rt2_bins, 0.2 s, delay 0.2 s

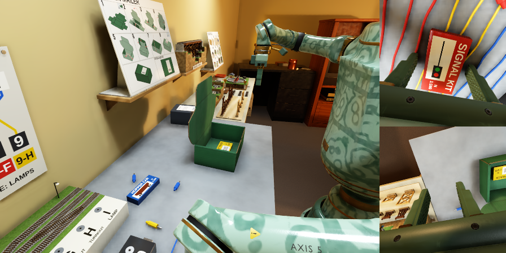R 404 -262 251, -1 1 -100, 0 100 1, 44. L 423 560 14, -1 0 -100, 97 24 -1, 79. Base. Camera 388 749 465, 29 -86 -42, -95 -33 1

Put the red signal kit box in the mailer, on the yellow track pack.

0 128 128 128 128 128 128 153 128 129 127 128 128 128 150 128 128 128
